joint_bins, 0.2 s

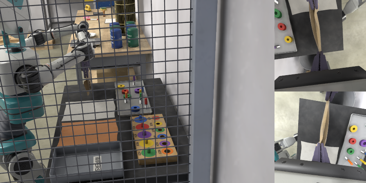R joints 102 -5 -92 63 102 -93 8, 479 77 997, 0 0 -100, 87 -49 0, 3. L joints 94 32 -81 66 89 -102 -85, 575 237 998, -1 0 -100, -87 49 1, 2. Torso joints 349. Base. Camera -424 -1772 1756, 52 76 -40, 81 -58 -5

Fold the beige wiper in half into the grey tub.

134 126 134 122 131 120 125 10 135 126 132 123 130 120 126 0 128 128 128 128
